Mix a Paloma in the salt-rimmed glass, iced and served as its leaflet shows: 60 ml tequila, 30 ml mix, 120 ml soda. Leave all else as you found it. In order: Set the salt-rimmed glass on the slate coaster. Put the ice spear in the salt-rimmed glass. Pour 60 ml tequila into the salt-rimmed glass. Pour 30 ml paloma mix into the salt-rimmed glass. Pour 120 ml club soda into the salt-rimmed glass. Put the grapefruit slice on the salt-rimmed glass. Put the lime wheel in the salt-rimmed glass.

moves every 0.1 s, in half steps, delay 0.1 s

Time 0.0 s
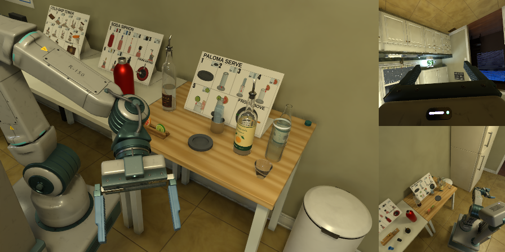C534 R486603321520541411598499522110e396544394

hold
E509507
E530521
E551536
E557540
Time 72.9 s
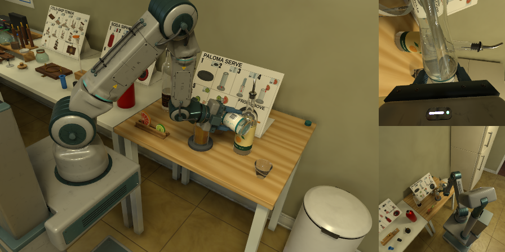C534 R553645472592531522528406517061e493543431

hold
hold
hold
hold
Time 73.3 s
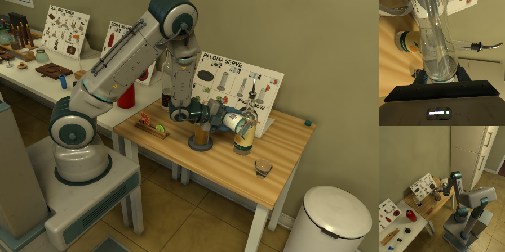C534 R553645472592532522528406517061e493543431

hold
hold
hold
hold
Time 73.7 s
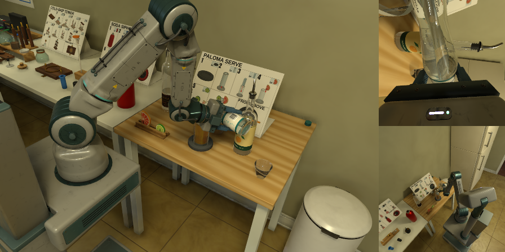C534 R553645472592532522528406517061e493543431

hold
hold
R498494499496500498500
R498490499494500498500
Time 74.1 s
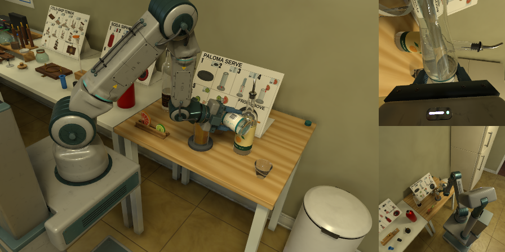C534 R553645472592532522528406517061e493543431

hold
R499494497499500497500
R501496498
R500496500498500499500
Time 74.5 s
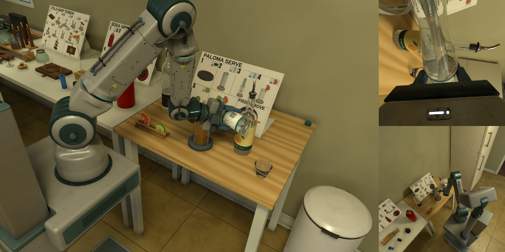C534 R552644472593530522526406520061e492542431

R500496500498500499500
R498496499
R498496499499500497500
hold
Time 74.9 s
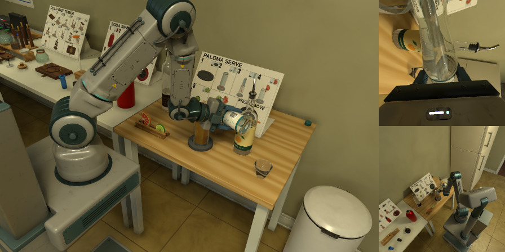C534 R552643472593530521526406521061e492542432

R500496500
R500496500498500499500
R500494500
hold
